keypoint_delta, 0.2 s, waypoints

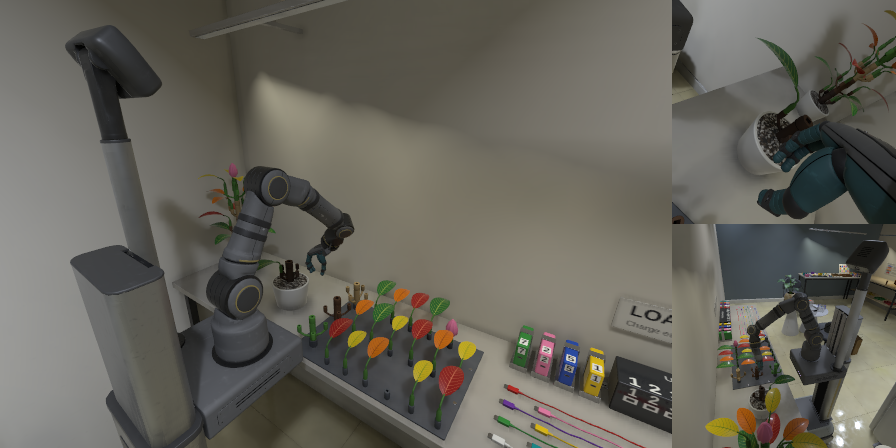R -76 525 986, 2 100 3, -81 0 59, 30, tips 13 18 104, 20 61 105, 6 61 105. Base. Camera 715, -1 34 94, 100 2 0

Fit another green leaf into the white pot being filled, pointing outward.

R555530440509498519517499514t500501500i500500500m500500500 B500500500
